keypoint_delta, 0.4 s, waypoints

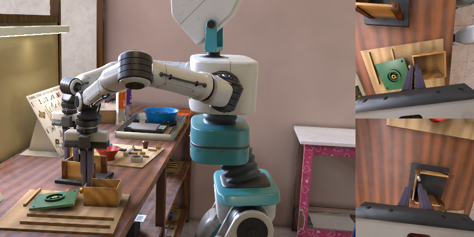R -365 498 1766, -1 100 0, 97 1 -25, 22. L -265 507 1515, 0 100 0, 100 0 -5, 4. Base. Camera 573, 1 19 98, 100 -3 0

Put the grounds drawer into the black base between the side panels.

R500425500 L500449500496500500505500499 B500500500
